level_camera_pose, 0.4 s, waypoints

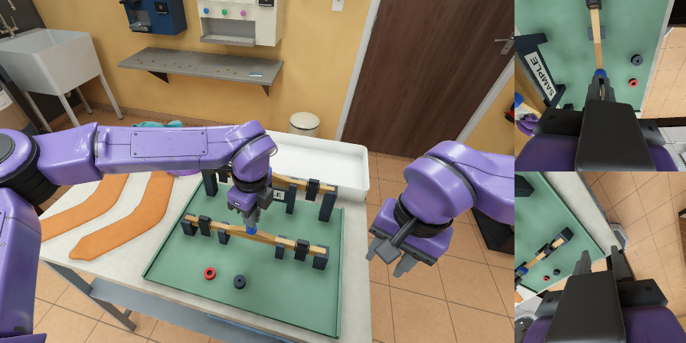R 234 427 215, 0 100 0, 77 0 -63, 39. L -14 472 336, 0 100 0, -52 0 -85, 7. Base. Camera 606, 0 69 72, 100 0 0
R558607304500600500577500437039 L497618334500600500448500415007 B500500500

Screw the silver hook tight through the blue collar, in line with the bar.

L497618334500600500400500496000
